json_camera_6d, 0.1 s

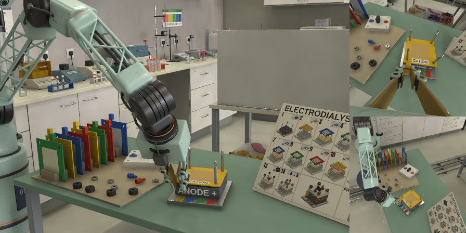R 10 192 1211, 19 66 73, 96 4 -28, 16. Base. Camera 1397, -3 -97 -23
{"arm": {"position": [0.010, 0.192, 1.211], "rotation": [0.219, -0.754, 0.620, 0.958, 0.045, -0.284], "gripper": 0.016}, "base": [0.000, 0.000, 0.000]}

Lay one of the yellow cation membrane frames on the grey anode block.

{"arm": {"position": [0.010, 0.196, 1.212], "rotation": [0.219, -0.751, 0.623, 0.958, 0.043, -0.285], "gripper": 0.011}, "base": [0.000, 0.000, 0.000]}
